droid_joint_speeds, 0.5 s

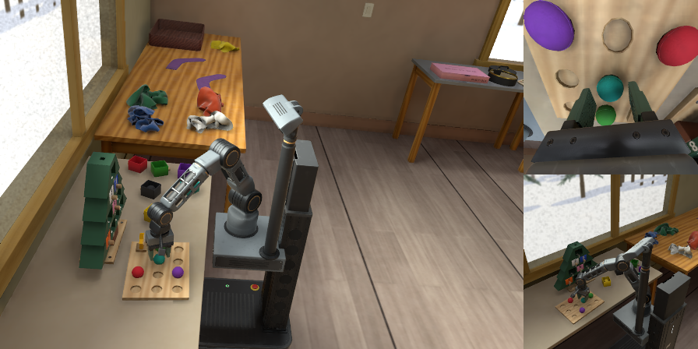R joints -44 24 101 0 55 111, 390 315 54, 0 0 -100, 92 38 0, 53. Torso joints 393. Base. Camera 221 1678 1261, -11 -85 -51, -99 5 13

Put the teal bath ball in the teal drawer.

[0.00, 0.04, 0.03, 0.00, -0.07, 0.00, 0.51, 0.000, 0.000, 0.000, 0.000]
